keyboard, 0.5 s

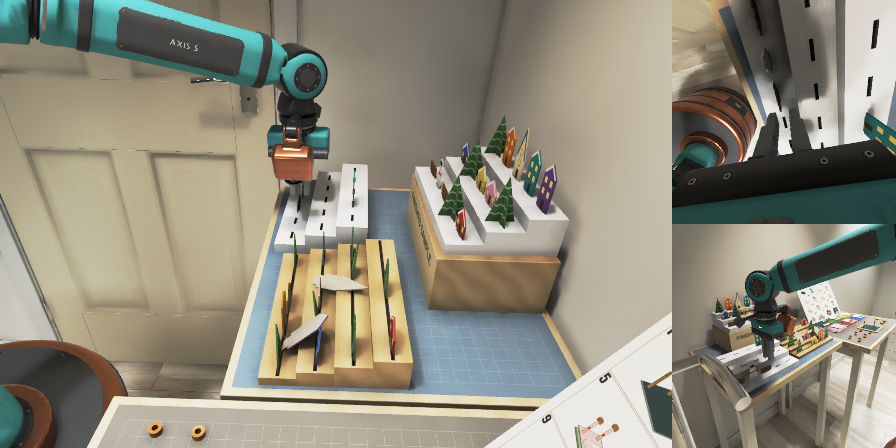R -62 402 782, 0 100 0, 100 0 -5, 16. Camera 475, 1 53 85, 100 -2 0

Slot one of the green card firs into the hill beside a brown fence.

> d34 r23 s135 q1
